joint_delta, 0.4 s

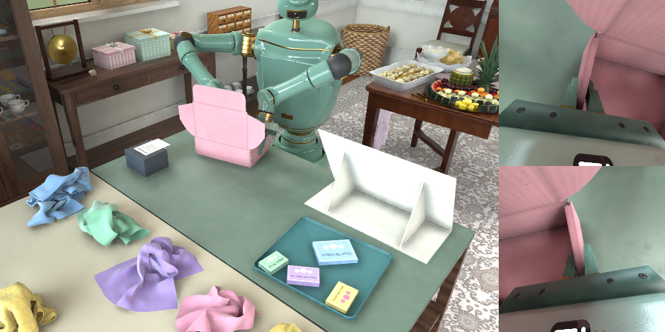R joints 117 38 -123 110 80 -64 96, 577 -179 812, 44 3 -90, 8 -100 1, 9. L joints 120 14 -124 105 88 -69 124, 555 58 820, 43 1 -90, 9 -100 3, 16. Torso joints 206. Base. Camera 1829 747 1625, -74 -42 -52, -50 87 1

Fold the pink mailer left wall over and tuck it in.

R494500497496496504491497 L496490495486510493494492 T499 B500500500
